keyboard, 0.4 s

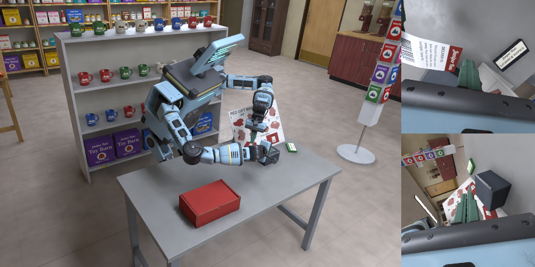R 419 843 1337, 59 37 72, -23 93 -29, 0. L 332 843 1425, -10 98 -16, -86 -1 51, 0. Base. Camera 1014, 2 49 87, 100 -4 0

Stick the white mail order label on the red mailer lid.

R> a20 r11 s15 q5 L> d17 f7 s16 k1 e1
